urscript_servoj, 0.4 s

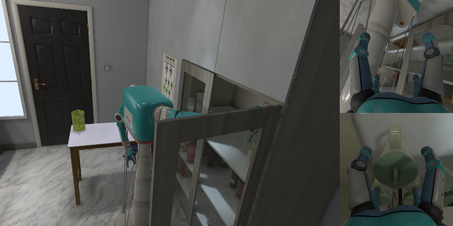R joints 72 83 -53 59 90 -98 -44, 487 -619 1322, 14 -3 -99, 79 60 9, 126, tips 0 -70 123, 70 0 123, 0 70 123, -70 0 123. L joints -19 31 -48 46 -31 40 -10, 23 282 685, 24 -68 -69, 18 73 -66, 126, tips 0 73 123, 73 0 123, 0 -73 123, -73 0 123. Torso joints 669. Base. Camera -518 -1325 1911, 44 81 -38, 89 -44 8
servoj([1.2600, 1.4485, -0.9312, 1.0232, 1.5625, -1.7112, -0.7721]) # right
rq_move(0) # right
set_thumb([0.000, -0.070, 0.123]) # right
set_index([0.070, 0.000, 0.123]) # right
set_middle([0.000, 0.070, 0.123]) # right
set_ring([-0.070, 0.000, 0.123]) # right
servoj([-0.3282, 0.5439, -0.8380, 0.7983, -0.5402, 0.6982, -0.1749]) # left
rq_move(0) # left
set_thumb([0.000, 0.073, 0.123]) # left
set_index([0.073, 0.000, 0.123]) # left
set_middle([0.000, -0.073, 0.123]) # left
set_ring([-0.073, 0.000, 0.123]) # left
set_torso([0.669])
set_base([0.000, 0.000, 0.0000])

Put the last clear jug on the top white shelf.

servoj([1.0038, 1.8258, -0.8461, 1.5340, 1.7986, -1.5357, -0.6036]) # right
set_middle([0.000, 0.069, 0.123]) # right
servoj([-0.3269, 0.5436, -0.8382, 0.7962, -0.5401, 0.6995, -0.1744]) # left
set_base([0.000, 0.000, -0.0001])
